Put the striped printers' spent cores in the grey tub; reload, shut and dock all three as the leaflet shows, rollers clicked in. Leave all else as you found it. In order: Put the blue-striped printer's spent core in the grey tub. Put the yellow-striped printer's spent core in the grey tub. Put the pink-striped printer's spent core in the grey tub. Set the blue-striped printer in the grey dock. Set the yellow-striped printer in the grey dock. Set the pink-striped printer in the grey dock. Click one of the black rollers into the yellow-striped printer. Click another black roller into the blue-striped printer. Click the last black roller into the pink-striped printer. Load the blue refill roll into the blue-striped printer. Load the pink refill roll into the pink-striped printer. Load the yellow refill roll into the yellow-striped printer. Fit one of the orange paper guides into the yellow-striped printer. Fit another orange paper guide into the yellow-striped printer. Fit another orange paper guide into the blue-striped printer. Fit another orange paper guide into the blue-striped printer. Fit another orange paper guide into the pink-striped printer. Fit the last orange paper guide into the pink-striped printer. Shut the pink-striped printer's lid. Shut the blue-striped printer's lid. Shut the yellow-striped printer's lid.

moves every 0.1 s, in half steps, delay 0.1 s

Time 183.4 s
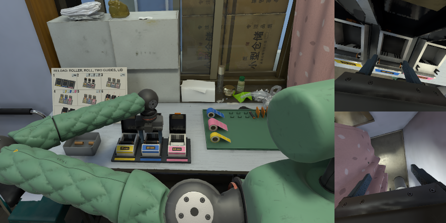C534 R709613483500600500600500493110e736544359 L474665444500600500600500493069e377603362

L501504498
L501510498e507492515
Le505488511
hold
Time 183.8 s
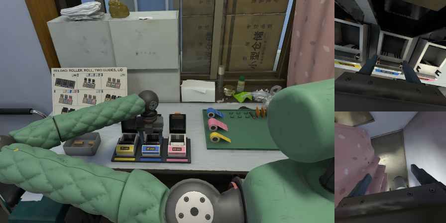C534 R709613483500600500600500493110e736544359 L474667444500600500600500493069e378603363

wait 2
L500500500502500501513
hold
L500500500500500500500
hold
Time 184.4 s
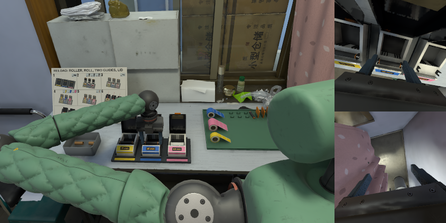C534 R709613483500600500600500493110e735544359 L474667444500600500600500493069e378602363

hold
hold
L500498497
hold
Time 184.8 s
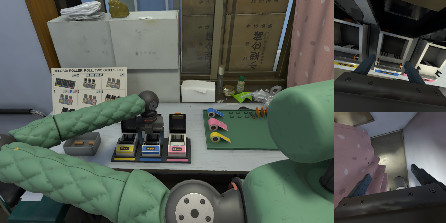C534 R709613483500600500600500493110e735544359 L474667445500600500600500493082e378602363

hold
hold
hold
L500484500
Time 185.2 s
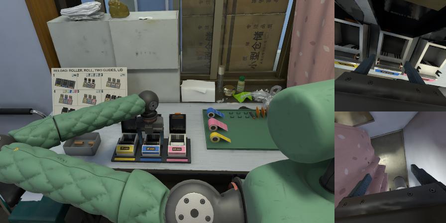C534 R709613483500600500600500493110e736544359 L474667444500600500600500493082e378602363

L502466501
L512450504500502500500
L526438509500506500500
L548430520500514500500
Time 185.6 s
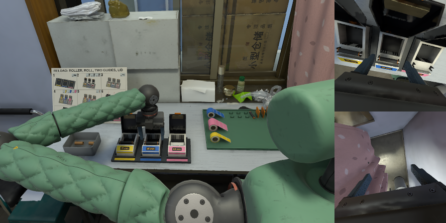C534 R709613483500600500600500493110e735544359 L476659445500600500600500492082e378601364

L568428529500522500500
L583426535500526500500e552420592
L591428538500528500500e561416596
L598440541500530500500e569424599
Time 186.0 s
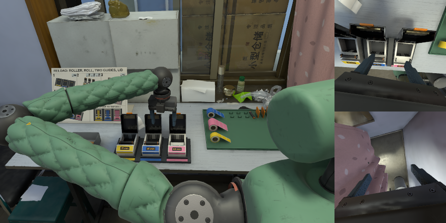C534 R709613483500600500600500493110e735544359 L491644452500600500597500475082e385588378

L602456544500530500500e577436602
L606472547500532500500e583448604
L606486547501534498500e588458600
L611492548501536498500e595466601
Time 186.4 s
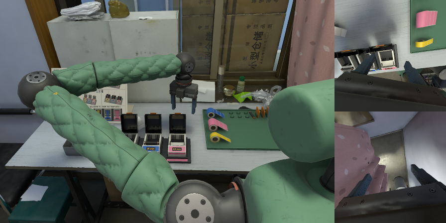C534 R709613483500600500600500493110e735544359 L514636462499600500588501453082e401573399

L611496548501534498500e599474596
L610498550501534498500e601482593
L608498548500534500500e600490587
L610498550501536498500e608492583
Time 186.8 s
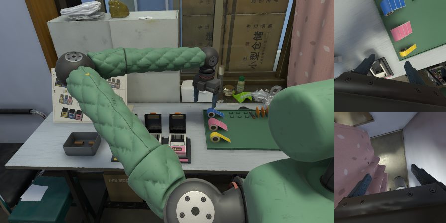C534 R709613483500600500600500493110e736544359 L539635473499600500573500432082e422566418

L608500548501534498497
L605498549503534500500
L605498549503534500500e610510567
L604508548501534498500e610514562
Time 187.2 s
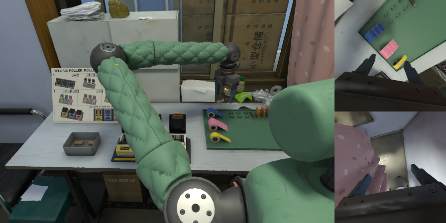C534 R709613483500600500600500493110e736544359 L566636486499600500549500413079e450565437

L596516545501530498500e603524555
L585530539501526498500e594534551
L571540534502524501500e584538544
L559550531502520501500e575544539
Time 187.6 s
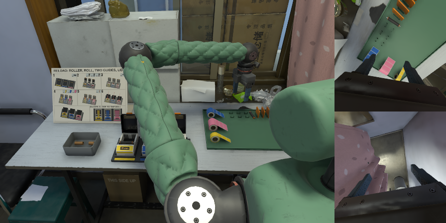C534 R709613483500600500600500493110e736544359 L584641494500600500532500405079e465568445

L553558526501518498500e567546534
L550562524501516498500
L548562522501516498500
L546560521501516498500
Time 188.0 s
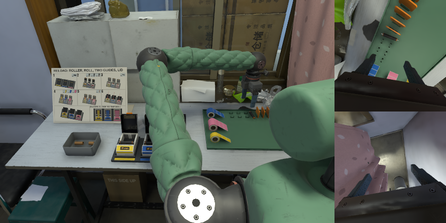C534 R709613483500600500600500493110e735544359 L597654500499600500519500402079e479576452

L542558520503514500500e562546523
L533546516503510500500e554534517
L523528509500508500500
L512516504
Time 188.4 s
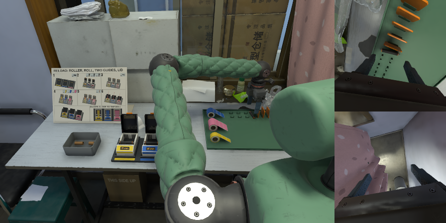C534 R709613483500600500600500493110e735544358 L606666504499600500509500400079e490583456

L507508500501502498500
L502502501
L497500500
hold
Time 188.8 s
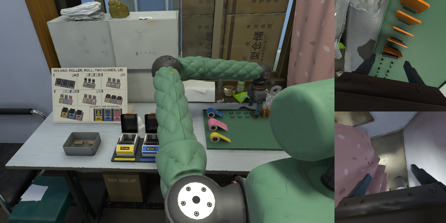C534 R709613483500600500600500493110e735543358 L607668505500600500508500400079e492586457

L498498499
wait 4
L497498498
L495496496
hold
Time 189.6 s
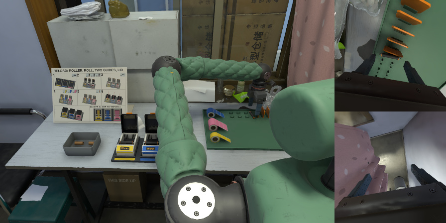C534 R709613483500600500600500493110e736543358 L607668505500600500508500400079e492586457

L497496498
hold
hold
L494514498500502500500
L491528499
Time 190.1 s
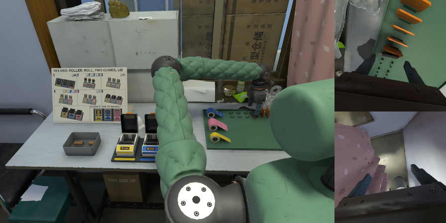C534 R709613483500600500600500493110e736543358 L607668504500600500508500400079e492586457

L493532500
L496528499
L498520499
L500512497e516514505
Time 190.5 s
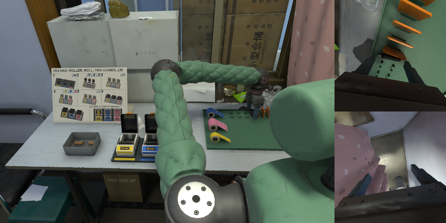C534 R709613483500600500600500493110e735543359 L606675505500600500507500400079e491590457

L500504497
hold
hold
L497496498500500500460
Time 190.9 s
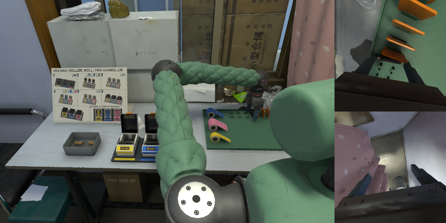C534 R709613483500600500600500493110e736544358 L606677505500600500507500400079e492590458

L497496498500500500460
L498496499500500500460
L498498499500500500490
L498498499500500500490
L498496499501500498490
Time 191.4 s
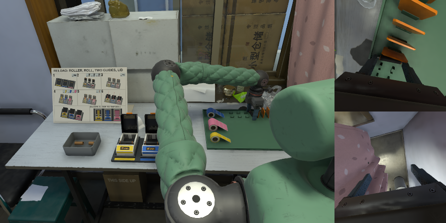C534 R709613483500600500600500493110e735544358 L606677505500600500507500400069e492590458

hold
L497496498500500500500
hold
L500498497
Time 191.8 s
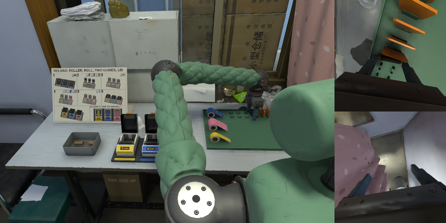C534 R709613483500600500600500493110e735544358 L606677505500600500507500400069e491590458

hold
hold
L498482499
L495466496
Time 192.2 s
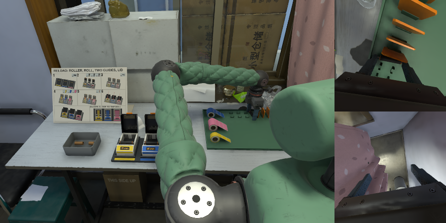C534 R709613483500600500600500493110e735544358 L606677505500600500507500400069e492590458

L484452488500494500500
L468442479500488500500e477472491
L447430467500480500500e453462483
L430420457500474500500e438456477
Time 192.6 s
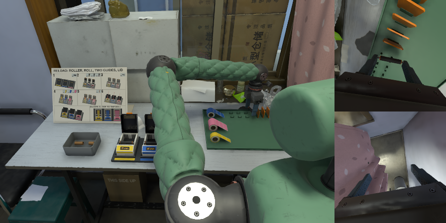C534 R709613483500600500600500493110e736544358 L601666502500600501513501401069e487585456

L420424450498470499500e425456471
L414428445498466499500
L407442440499464502500
L403458440499462502500e413476460
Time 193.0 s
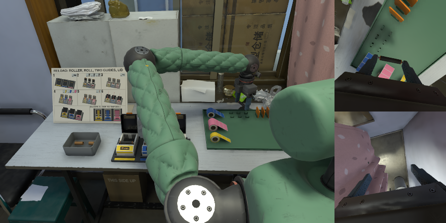C534 R709613483500600500600500493110e736544358 L581650489500600501540501408069e463571446

L396474435498460499500e408482453
L395488434498460499500e407490450
L393496433497460500500e409498449
L393498433497458500500e408502443
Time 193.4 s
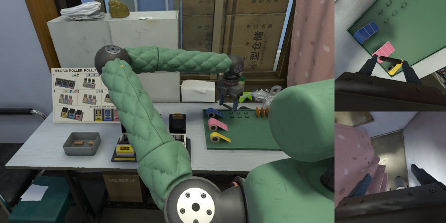C534 R709613483500600500600500493110e736544359 L562646477500600501562501422069e446568437

L395500434499458502500e407510440
L393498433499458502500e408512433
L393498433500460500500e409512427
L392500432498458499500e408518419
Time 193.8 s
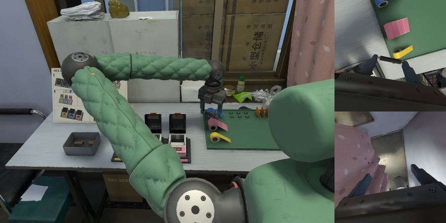C534 R709613483500600500600500493110e736544359 L539646463500600501583500445069e424568422

L392498432497458500500
L393500433499458502500
L396506435499460502500
L405516441500464500500e428546411
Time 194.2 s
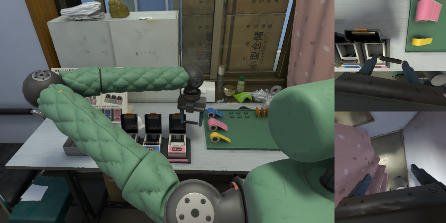C534 R709613483500600500600500493110e736544359 L516646449500600501596500473069e403573401

L428534456500472500500e450544436
L456548473499482502500e471538469
L478550486
L492542494500496500500
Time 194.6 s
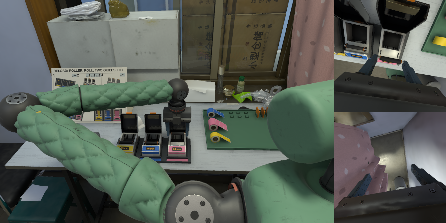C534 R709613483500600500600500493110e736544359 L502656440500600500600500491069e390585385

L497524498500498500500
L500510497
L500502497
L500502497
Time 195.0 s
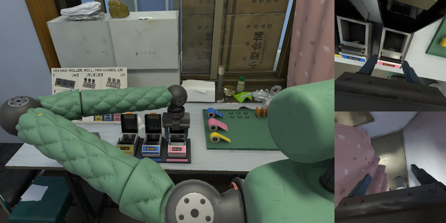C534 R709613483500600500600500493110e736544359 L502660440500600500600500492069e389586386

L500502500
L500500500
hold
hold
hold
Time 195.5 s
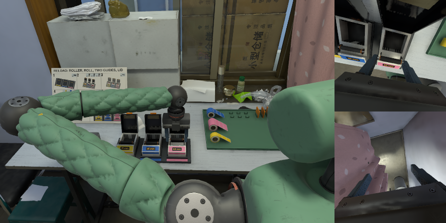C534 R709613483500600500600500493110e735544359 L502661440500600500600500492069e389586386

hold
hold
L501498498
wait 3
L498510496
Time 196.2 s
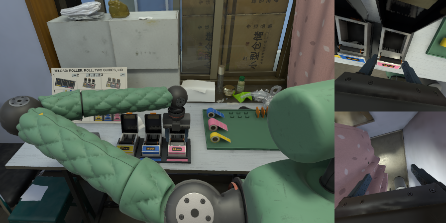C534 R709613483500600500600500493110e736544359 L502661440500600500600500492069e390586386

L499522494
L501524496
L500518497
L498514499
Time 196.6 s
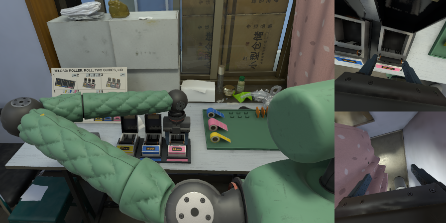C534 R709613483500600500600500493110e736544359 L502665440500600500600500492069e390588387

L500512497
L500514497e505498511
L500518497e508496513
hold
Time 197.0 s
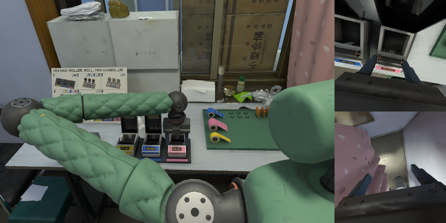C534 R709613483500600500600500493110e736544359 L502666440500600501600500492069e390588387

hold
L500520497498500499500
hold
L500518497
L500508497
L500498497
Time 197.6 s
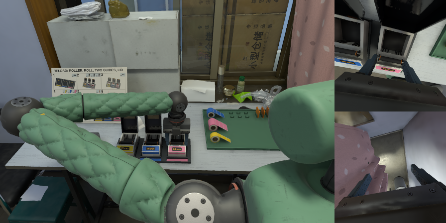C534 R709613483500600500600500493110e735544360 L502666440500600501600500492069e390588387

L500492497
L498488499
hold
hold
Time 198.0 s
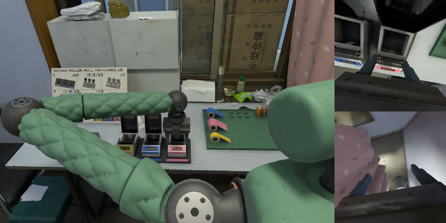C534 R709613483500600500600500493110e735544359 L502666440500600500600500492069e390588387

L500496497
hold
hold
L498502499
L498506499
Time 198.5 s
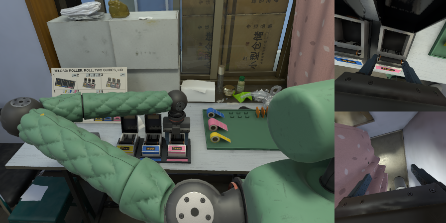C534 R709613483500600500600500493110e736544359 L502665440500600500600500492069e390588387

L500506497
hold
hold
L498500499500500500513
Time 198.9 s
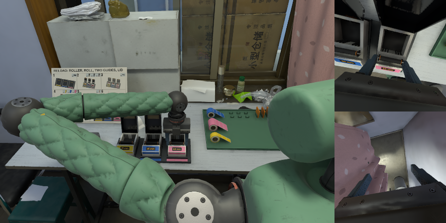C534 R709613483500600500600500493110e736544359 L502666440500600500600500492069e390588387

hold
hold
hold
L500498497
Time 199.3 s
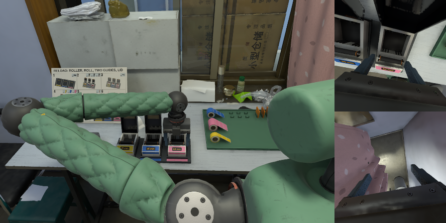C534 R709613483500600500600500493110e736544359 L502667440500600500600500492082e390588387

hold
hold
L500484497
L502466501501498498500
L510450510501492498500
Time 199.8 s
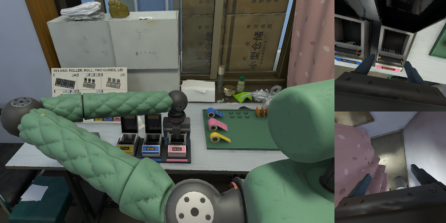C534 R709613483500600500600500493110e736544359 L502664440500600500600500492082e390588387

L520440524503484500497e522460524
L537434544507470500500
L553432563509458501500
L562434574510452503497
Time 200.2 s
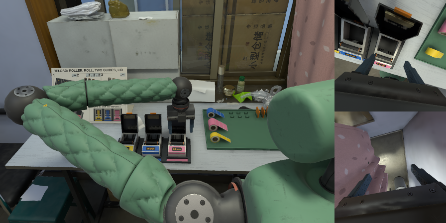C534 R709613483500600500600500493110e736544359 L508652447500600504600500509079e394580391

L566438582513448502494e584430578
L570452585512448504500e590434580
L571466586512450504500e598446583
L575482591511450505500e610454587
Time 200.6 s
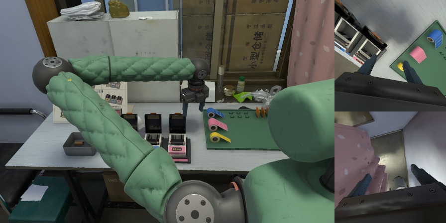C534 R709613483500600500600500493110e736544359 L524640466494599511588500547073e410565406

L575492594511450505495e618460585
L576496597510450507500e624468585
L573496594510450507497e626478579
L570502588509450509500e629486574
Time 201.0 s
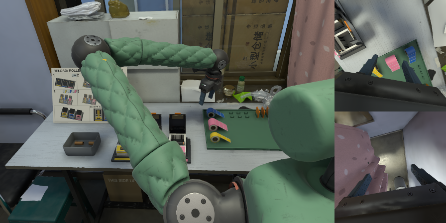C534 R709613483500600500600500493110e736544359 L543638490483598513560500580065e442554427

L566512582506452509500e630498569
L556530570506452509500e620512562
L540550551506456509496e601526555
L522564531504462508500e578534546
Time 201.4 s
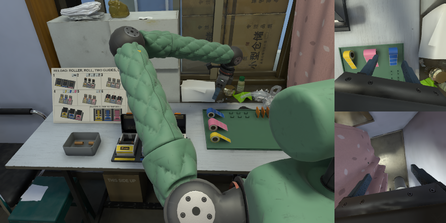C534 R709613483500600500600500493110e736544359 L555644504473596508531500595061e461553437

L507568515504470505500e555538537
L499562504504478505500
L498544499502486504500
L500526497502492501500
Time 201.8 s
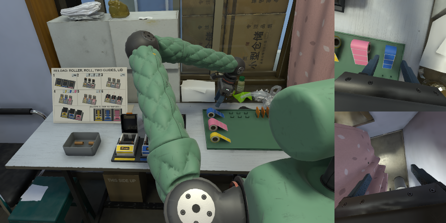C534 R709613483500600500600500493110e736544358 L558659507467594504510500600061e474560444

L497510498500496500500
L497504498
L497504498
hold
